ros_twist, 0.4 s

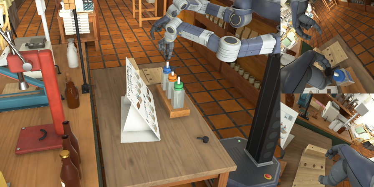R 546 -322 295, 0 0 -100, 93 -36 0, 59, tips 15 10 125, 24 84 125, 6 84 125, -10 40 66, -21 39 59. L 546 -148 246, -2 0 -100, -8 100 1, 22, tips 14 -28 124, 23 -65 125, 6 -65 125, -10 -43 56, -22 -42 51. Base. Camera 995 1209 861, -17 -84 -52, -98 21 -2

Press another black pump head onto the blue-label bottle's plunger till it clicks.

right_twist: {linear: {x: 0.000, y: 0.000, z: 0.000}, angular: {x: 0.00, y: 0.00, z: 0.00}}
right_gripper: {position: 0.060}
right_thumb: {thumb_x: 0.000, thumb_y: 0.000, thumb_z: 0.000}
right_index: {index_x: 0.000, index_y: 0.000, index_z: 0.000}
right_middle: {middle_x: 0.000, middle_y: 0.000, middle_z: 0.000}
right_ring: {ring_x: 0.000, ring_y: 0.000, ring_z: 0.000}
right_little: {little_x: 0.000, little_y: 0.000, little_z: 0.000}
left_twist: {linear: {x: -0.001, y: -0.003, z: -0.014}, angular: {x: -0.02, y: 0.00, z: 0.02}}
left_gripper: {position: 0.007}
left_thumb: {thumb_x: 0.000, thumb_y: 0.000, thumb_z: 0.000}
left_index: {index_x: 0.000, index_y: 0.000, index_z: 0.000}
left_middle: {middle_x: 0.000, middle_y: 0.000, middle_z: 0.000}
left_ring: {ring_x: 0.000, ring_y: 0.000, ring_z: 0.000}
left_little: {little_x: 0.000, little_y: 0.000, little_z: 0.000}
cmd_vel: {linear: {x: 0.000, y: 0.000}, angular: {z: 0.000}}
